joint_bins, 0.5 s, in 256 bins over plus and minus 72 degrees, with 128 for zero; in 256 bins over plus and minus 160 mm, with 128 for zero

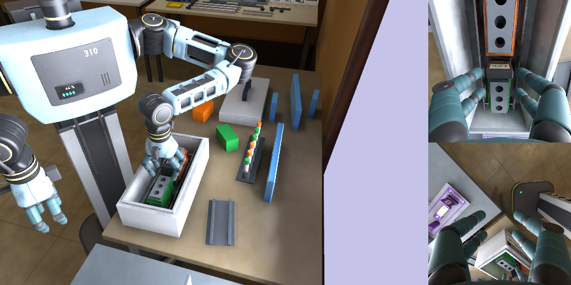R joints 84 64 -81 131 90 -94 -109, 362 -201 189, 0 0 -100, -100 6 0, 41, tips 19 -29 131, 19 29 131, -19 29 131, -19 -29 131. L joints 74 43 -90 130 -106 89 127, 324 100 104, -1 0 -100, 77 64 -1, 50, tips 19 33 131, 19 -33 131, -19 -33 131, -19 32 131. Torso joints 711. Base. Camera 878 -134 735, -60 45 -66, 60 80 0

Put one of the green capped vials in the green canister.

128 128 128 128 128 128 128 94 128 128 128 128 128 128 128 128 128 128 128 128 137 146 139 130 144 134 109 114 128 128 128 128 128 128 128 128 128 128 128 128 129 128 128 128
